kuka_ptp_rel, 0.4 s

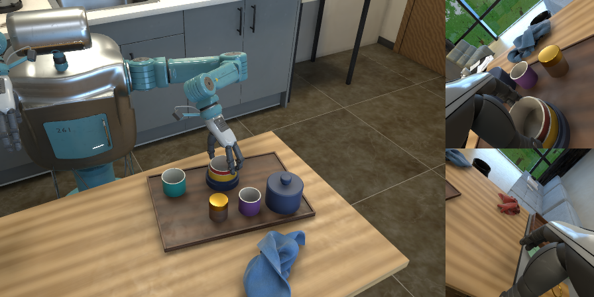R joints 151 36 -80 118 99 -100 83, 459 -111 249, 0 0 -100, 100 0 0, 96, tips 15 -12 123, 21 106 124, 4 106 125. L joints 123 82 -86 126 65 -89 72, 526 395 80, 2 -2 -100, -87 -49 -1, 70, tips 15 -7 124, 21 -93 128, 4 -90 125. Torso joints 99. Base. Camera 1355 117 823, -74 25 -62, 31 95 1

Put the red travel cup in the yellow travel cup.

L: PTP_REL {A1 0.52, A2 -0.41, A3 0.59, A4 -0.04, A5 0.68, A6 -0.93, A7 -0.01}
L: GRIP(74.8)
L: SET_thumb({thumb_x -0.8, thumb_y 14.5, thumb_z 0.0})
L: SET_index({index_x 0.0, index_y -3.1, index_z -0.9})
L: SET_middle({middle_x -0.2, middle_y -9.3, middle_z 0.2})
